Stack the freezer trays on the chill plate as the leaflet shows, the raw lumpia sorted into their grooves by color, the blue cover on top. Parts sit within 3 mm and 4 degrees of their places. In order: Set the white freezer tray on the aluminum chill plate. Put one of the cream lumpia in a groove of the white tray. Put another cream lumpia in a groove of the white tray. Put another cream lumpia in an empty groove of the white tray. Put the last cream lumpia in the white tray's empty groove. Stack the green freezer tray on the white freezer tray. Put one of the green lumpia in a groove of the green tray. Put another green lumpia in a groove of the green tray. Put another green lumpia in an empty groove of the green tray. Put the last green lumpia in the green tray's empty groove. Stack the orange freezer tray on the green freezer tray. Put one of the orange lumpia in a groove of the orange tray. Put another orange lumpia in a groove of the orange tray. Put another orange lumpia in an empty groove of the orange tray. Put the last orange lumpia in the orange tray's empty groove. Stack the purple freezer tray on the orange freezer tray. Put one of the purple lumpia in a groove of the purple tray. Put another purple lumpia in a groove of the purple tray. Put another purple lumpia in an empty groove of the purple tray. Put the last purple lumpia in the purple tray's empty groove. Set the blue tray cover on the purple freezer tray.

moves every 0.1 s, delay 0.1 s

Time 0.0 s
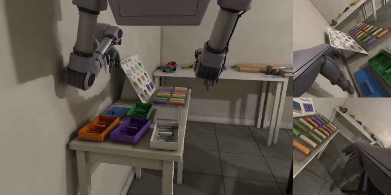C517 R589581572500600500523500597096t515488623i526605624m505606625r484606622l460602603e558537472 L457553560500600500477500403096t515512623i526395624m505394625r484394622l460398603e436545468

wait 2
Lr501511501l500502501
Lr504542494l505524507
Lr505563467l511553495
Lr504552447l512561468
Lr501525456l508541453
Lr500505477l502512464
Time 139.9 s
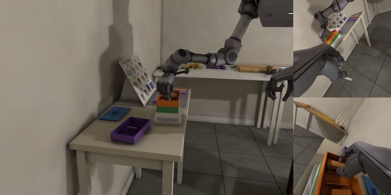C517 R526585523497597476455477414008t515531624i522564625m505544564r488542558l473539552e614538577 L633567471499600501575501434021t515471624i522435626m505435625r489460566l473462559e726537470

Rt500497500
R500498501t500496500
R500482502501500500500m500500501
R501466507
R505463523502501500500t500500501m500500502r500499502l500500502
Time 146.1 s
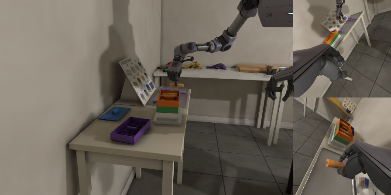C517 R547584602500600502452502413005t515532624i522561625m505544564r488542558l473539553e633525653 L633567471499600500575501434021t515471624i522435626m505435625r489460566l473462559e726537470

R482485432503499500500
R482485430
R483486432503499499500
R482485431
R482485432503499500500
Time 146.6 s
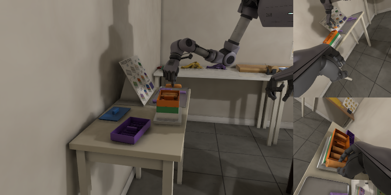C517 R537576566501600506453506412005t515532624i522561625m505545564r488542558l473539553e623543608 L633567471499600500575501434021t515471624i522435626m505435625r489460566l473462559e726537470

R482487433
R482489430503500500500
R485501443
R491519463
R497526483
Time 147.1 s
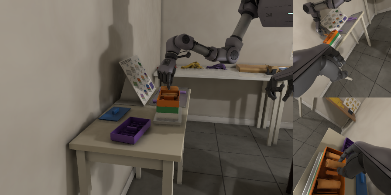C517 R528572533502599510453510412005t515532624i522561625m505545564r488542558l473539553e613536571 L633567471499600500575501434021t515471624i522435626m505435625r489460566l473462559e726537470

R499516495500500501500
hold
hold
hold
hold
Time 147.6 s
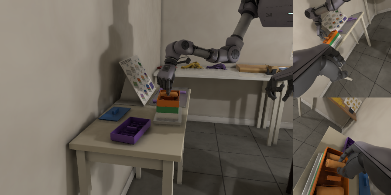C517 R527578531501599510453510412005t515532624i522561625m505545564r488542558l473539553e613535568 L633567471499600501575501434021t515471624i522435626m505435625r489460566l473462559e726537470

R500509501500499500500
R500517502
R501520502
R501516501
R500509500
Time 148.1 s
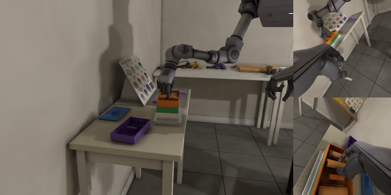C517 R527584531501599510454510412005t515532624i522561625m505545564r488542558l473539553e613535569 L633567471499600501575501434021t515471624i522435626m505435625r489460566l473462559e726537470

hold
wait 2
Rt501505499i500496499
Rt500502500i500499500
Rt500499500i500501500
hold
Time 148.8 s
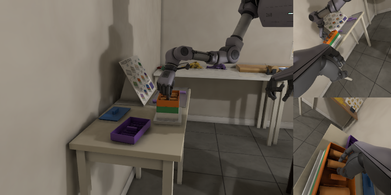C517 R527586532501599510454510412006t514532624i522561625m505545564r488542558l473539553e613536569 L633567471499600501575501434021t515471624i522435626m505435625r489460566l473462559e726537470

Rt500499500i500501500
Rt500499500i500501500
Ri500502500
hold
R500497500 L499501497500501500500
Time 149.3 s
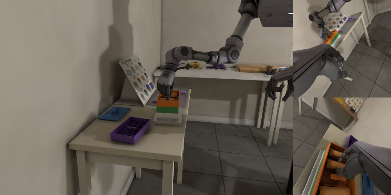C517 R527586532501599510454510412009t514530624i522563625m505545564r488542558l473539553e613536569 L633567471499600501575501434021t515471624i522435626m505435625r489460566l473462559e726537470

R501484501m500500502r500500501l500500501 L497504484500504500500
R502470505499501500500t501499500i500501500m500499505r500499504l500499503 L494507467500508500500
R508468523498502500500t501498500m500500506r500499505l500499504 L490510450500512500500
R514474545498502500500i500501500m500500506r500499505l500499504 L488512441500515500500
R518480558498502500500m500500505r500499504l500499504 L488513439500515500500
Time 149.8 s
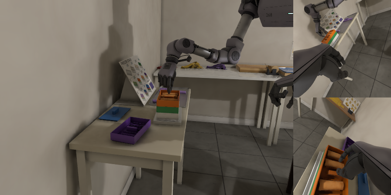C517 R530575538500600509452508413010t515529624i522564625m505544569r489541562l473538556e615537571 L630570456500600501565501424021t515471624i522435626m505435625r489460566l473462559e724529449

R518482559498503499500 L488513436500516500500
R515486548498502499500i500501500m500500502r500500502 L488513438499515500500
R512489538498501499500m500500501r500500501 L487513437499516500500
R507494521499501499500m500500501 L487513437499516500500
L487513439499516500500
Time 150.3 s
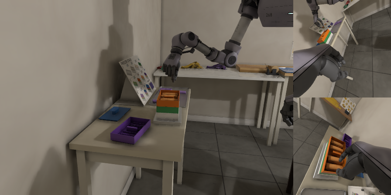C517 R538567562500600505449505414011t515528624i522566625m505544574r489540566l473537559e621544597 L623577423500600501542501409021t515471624i522435626m505435625r489460566l473462559e705524434

R500500500 L490511448499513499500
L492509463499510499500
L496506482498506499500
L499502494
hold
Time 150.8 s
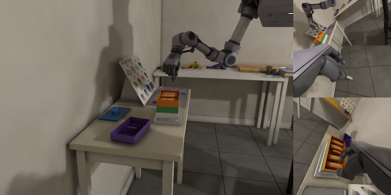C517 R538567562501600505449505414012t515528624i522566625m505544574r489540566l473537559e621544599 L618581403499600501525501403021t515471624i522435626m505435625r489460566l473462559e680524432

hold
hold
hold
L499501500
L498501500
hold
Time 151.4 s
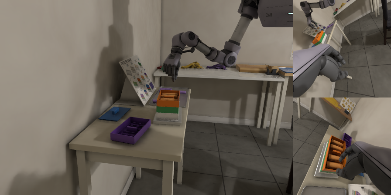C517 R538567563501600505449505414012t515528624i522566625m505544574r489540566l473537559e621544599 L619582403500600500525500403021t515471624i522435626m505435625r489460566l473462559e679524433

L500500501
hold
hold
B503499497
B509496488
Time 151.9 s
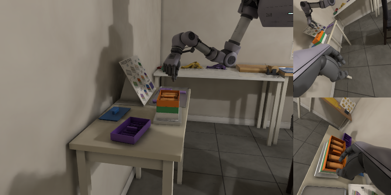C517 R538567563501600505449505414012t515528624i522566625m505544574r489540566l473537559e621544599 L618582403500600500525500403021t515471624i522435626m505435625r489460566l473462559e679524433

B518492474
B527487460
B535483449
B543479439
B549476430
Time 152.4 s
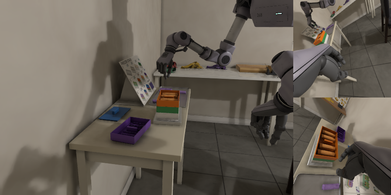C517 R528567581502600505438505421012t515528624i522566625m505544574r489540566l473537559e616544606 L588582413500600500512500401021t515471624i522435626m505435625r489460566l473462559e656524434

B552474424
B553473422
B555472420
B552474424
B549475428
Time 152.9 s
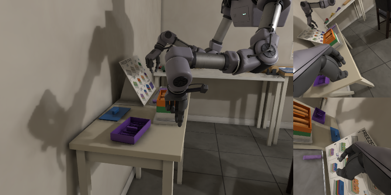C517 R512567627503600504419505441012t515528624i522566625m505544574r489540566l473537559e604544626 L523581449500600500484500401021t515471624i522435626m505435625r489460566l473462559e596524450

B544477434
B539481443
B531485455
B523490467
B514494480
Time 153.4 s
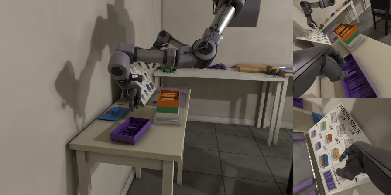C517 R510567663504600504409505459012t515528624i522566625m505544574r489540566l473537559e599544644 L484582487500600500464500407021t515471624i522435626m505435625r489460566l473462559e553524474

hold
hold
hold
hold
hold
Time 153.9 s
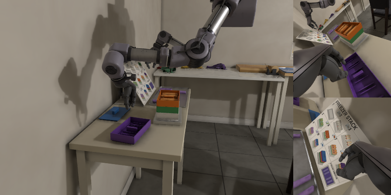C517 R510567667504600504408505461012t515528624i522566625m505544574r489540566l473537559e599544647 L480582491500600500462500407021t515471624i522435626m505435625r489460566l473462559e547524478

hold
L503518497
L506536493500499500500
L509544493
L507538493500499500500
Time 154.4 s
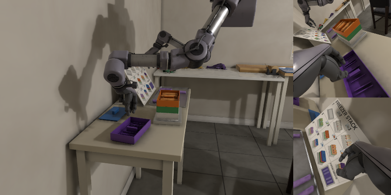C517 R510567667504600504408505461012t515528624i522566625m505544574r489540566l473537559e599544647 L482591489500600500463500407021t515471624i522435626m505435625r489460566l473462559e546525480

L503522496
L501507498
hold
hold
hold
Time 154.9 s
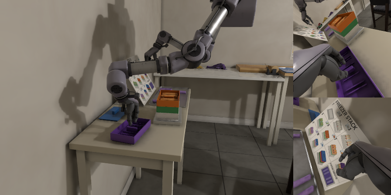C517 R510567667504600504408505461012t515528624i522566625m505544574r489540566l473537559e599544647 L483599488500600500464500407021t515471624i522435626m505435625r489460566l473462559e545526484

hold
L500500499
hold
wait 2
L500508500
L500516500
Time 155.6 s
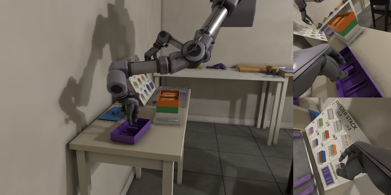C517 R510567667504600504408505461012t515528624i522566625m505544574r489540566l473537559e599544647 L483599488500600500464500407021t515471624i522435626m505435625r489460566l473462559e545526484

L499519501
L499515500
L499508500
L500503500
hold
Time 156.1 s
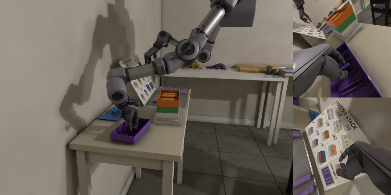C517 R510567667504600504408505461012t515528624i522566625m505544574r489540566l473537559e599544647 L483606488500600500464501407021t515471624i522435626m505435625r489460566l473462559e540525489

hold
Lt500499500i500503500m500501500
Lt500495500i499506500m500504500
hold
Lt500495500i499506499m500504500
Lt500496500i500502499m500504500
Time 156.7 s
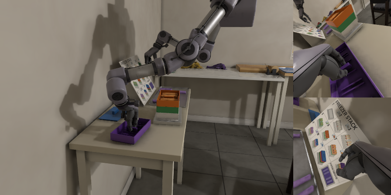C517 R510567667504600504408505461012t515528624i522566625m505544574r489540566l473537559e599544647 L483606488500600500464500407013t515467624i522440626m505439625r489460566l473462559e540525489

Lt500496500m500504500
Lt500501500m500505500
Lt500497499i500502500m500501500
Lt501491497i500505499m500503498r500500498l500500499
Lt502484495i499507498m500505497r500500497l500500497
L500498500t502483494i499507497m500506496
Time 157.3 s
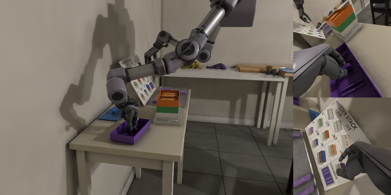C517 R510567667504600504408505461012t515528624i522566625m505544574r489540566l473537559e599544647 L483606488500600500464500407008t515465624i521442625m505442625r489460565l473462559e540525489

L500483500500499500500i499508497m500507497r500500497
L500466499500498500500r500500497l500500498
L500450499500497500500l500500498
L501440502500497500500r500500497l500500498
L508441511500496500500l500500498
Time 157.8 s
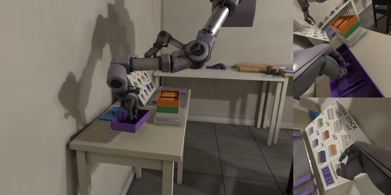C517 R510567667504600504408505461012t515528624i522566625m505544574r489540566l473537559e599544647 L483591488500600499466499406007t515464624i521441625m505442625r489460561l473462555e547526480

L518449522501495500500r500499497l500499498
L530465536501495499500
L537483545501496499500
L540495550502496499500t501486495r500499499l500499498
L540500550502496499500
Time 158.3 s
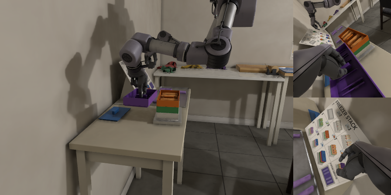C517 R510567667504600504408505461012t515528624i522566625m505544574r489540566l473537559e599544647 L496572503499600498473498404007t515464624i521441625m505442625r488459557l473461553e563522464

L541501552502496500500
L541501552501496500500i499509497r500499499l500499499
L542501552501496500500
L540502550501496499500
L533501541501497499500
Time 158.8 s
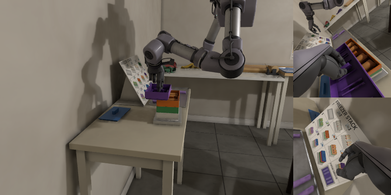C517 R510567667504600504408505461012t515528624i522566625m505544574r489540566l473537559e599544647 L518573529499600500480500402007t515464624i521442625m505442625r488457556l472460551e581534473

L524500531501497500500
L512499516
L505500506
hold
hold
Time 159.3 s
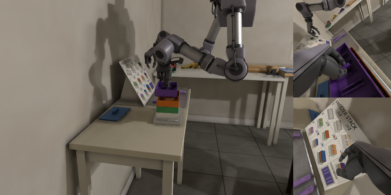C517 R510567667504600504408505461012t515528624i522566625m505544574r489540566l473537559e599544647 L526573540500600501484501401007t515464624i521442625m505442625r488457556l472460551e593544492

hold
hold
L506502499501501499500
L511505498503502499500
L510507498503502499500
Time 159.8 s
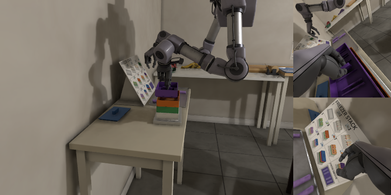C517 R510567667504600504408505461012t515528624i522566625m505544574r489540566l473537559e599544647 L528574540501600502483502402007t515464624i521442625m505442625r488457556l472460551e594543491

L504507499
L500506501
L500505501
L500505500
L500504500
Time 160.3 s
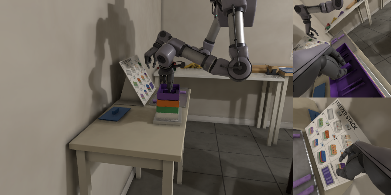C517 R510567667504600504408505461012t515528624i522566625m505544574r489540566l473537559e599544647 L530577540501600504481504402007t515464624i521442625m505442625r488457556l472460551e596542489

hold
hold
Lt499504500i500497500m500497500
Lt498505499
Lm500497500
Lt499506499i500497500m500497499
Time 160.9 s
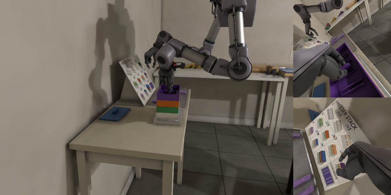C517 R510567667504600504408505461012t515528624i522566625m505544574r489540566l473537559e599544647 L530578540501600504482504402013t514467623i522439625m505439625r488457556l472460551e597543490

L500501500t499504501i500497500m500496500
Lt500502501i500496500
L500500500i500498500
Lt500499501
hold
Lt500499501
Lt500499500
